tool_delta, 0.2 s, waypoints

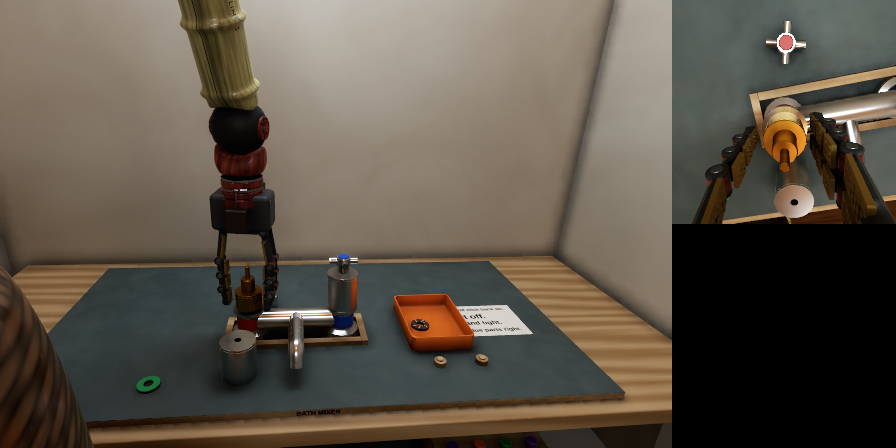R -140 353 614, 0 100 0, 100 0 -5, 58. Base. Camera 448, 1 34 94, 100 -3 0

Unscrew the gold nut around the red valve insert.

R501501500500500500460 B500500500
